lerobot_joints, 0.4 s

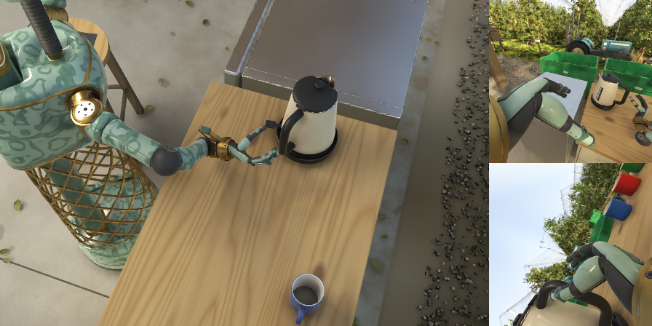R joints 95 62 41 102 -25 102 65, 464 -410 165, 87 -8 49, -5 -100 -8, 56, tips 13 0 105, 18 70 106, 4 68 106. L joints 144 47 78 100 123 53 -109, 389 41 350, -4 -74 -67, -100 7 -1, 81, tips 13 10 103, 18 -89 104, 3 -89 105. Torso joints 645. Camera 103 -1013 1300, 21 44 -87, 90 -44 0
{"right_j1.pos": 95.2, "right_j2.pos": 61.8, "right_j3.pos": 40.9, "right_j4.pos": 101.8, "right_j5.pos": -24.9, "right_j6.pos": 102.1, "right_j7.pos": 65.1, "right_grip.pos": 70, "right_thumb_x.pos": 12.8, "right_thumb_y.pos": 0.4, "right_thumb_z.pos": 104.8, "right_index_x.pos": 17.8, "right_index_y.pos": 70.1, "right_index_z.pos": 105.7, "right_middle_x.pos": 3.6, "right_middle_y.pos": 68.5, "right_middle_z.pos": 105.7, "left_j1.pos": 143.9, "left_j2.pos": 47.4, "left_j3.pos": 77.8, "left_j4.pos": 99.9, "left_j5.pos": 122.6, "left_j6.pos": 53.0, "left_j7.pos": -109.2, "left_grip.pos": 100, "left_thumb_x.pos": 12.7, "left_thumb_y.pos": 10.3, "left_thumb_z.pos": 103.3, "left_index_x.pos": 17.8, "left_index_y.pos": -89.0, "left_index_z.pos": 104.3, "left_middle_x.pos": 3.4, "left_middle_y.pos": -89.5, "left_middle_z.pos": 105.3, "t1.pos": 645.4}

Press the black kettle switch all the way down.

{"right_j1.pos": 105.8, "right_j2.pos": 64.4, "right_j3.pos": 40.6, "right_j4.pos": 122.6, "right_j5.pos": -9.2, "right_j6.pos": 98.6, "right_j7.pos": 38.7, "right_grip.pos": 64, "right_thumb_x.pos": 12.7, "right_thumb_y.pos": -2.2, "right_thumb_z.pos": 104.9, "right_index_x.pos": 17.8, "right_index_y.pos": 62.4, "right_index_z.pos": 105.7, "right_middle_x.pos": 3.7, "right_middle_y.pos": 59.1, "right_middle_z.pos": 105.7, "left_j1.pos": 143.8, "left_j2.pos": 47.2, "left_j3.pos": 77.7, "left_j4.pos": 99.8, "left_j5.pos": 122.5, "left_j6.pos": 52.8, "left_j7.pos": -109.2, "left_grip.pos": 100, "left_thumb_x.pos": 12.7, "left_thumb_y.pos": 10.3, "left_thumb_z.pos": 103.3, "left_index_x.pos": 17.8, "left_index_y.pos": -89.0, "left_index_z.pos": 104.3, "left_middle_x.pos": 3.4, "left_middle_y.pos": -89.5, "left_middle_z.pos": 105.3, "t1.pos": 646.2}
